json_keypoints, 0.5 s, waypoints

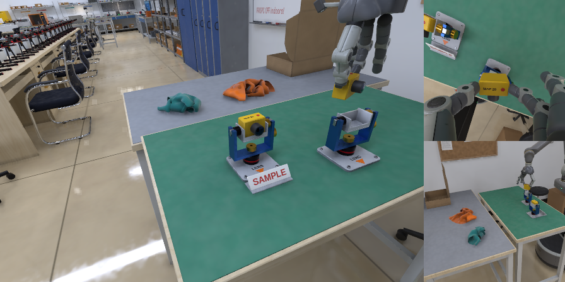R 503 48 216, 1 1 -100, 55 -83 0, 52, tips 0 -39 176, 30 95 176, 0 36 178, -30 95 176. Camera 29 431 384, 85 -10 -52, -16 -98 -8
{"arm": {"points": [501.5, 47.1, 336.2, 482.8, 77.9, 216.2, 522.3, 18.2, 216.1], "thumb": [0.0, -39.3, 175.6], "index": [30.3, 95.0, 175.6], "middle": [0.0, 35.6, 177.6], "ring": [-30.3, 94.9, 176.4]}}

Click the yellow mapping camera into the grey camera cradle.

{"arm": {"points": [480.7, 22.5, 305.0, 476.0, 50.4, 185.0, 485.1, -5.7, 185.0], "thumb": [0.0, -19.6, 170.7], "index": [30.3, 95.0, 175.5], "middle": [0.0, 5.7, 168.6], "ring": [-30.3, 94.7, 176.4]}}
